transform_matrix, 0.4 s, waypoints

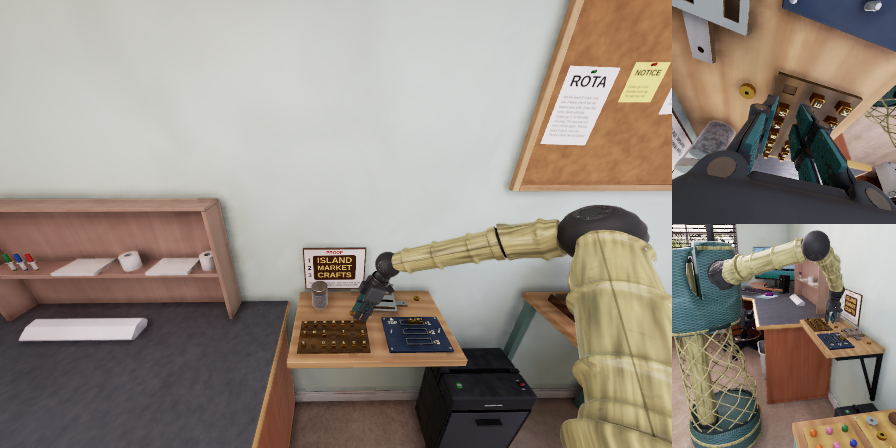R 729 -283 73, 8 36 -93, -97 25 1, 27. Base. Camera 140 -25 728, 88 -24 -41, -26 -96 0
matrix: -0.238 -0.968 0.082 0.729 -0.899 0.251 0.359 -0.283 -0.368 0.012 -0.930 0.073; gripper: 0.027
base: 0.000 0.000 0.000

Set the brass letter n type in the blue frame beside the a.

matrix: -0.238 -0.968 0.084 0.739 -0.897 0.252 0.364 -0.239 -0.374 0.011 -0.927 0.063
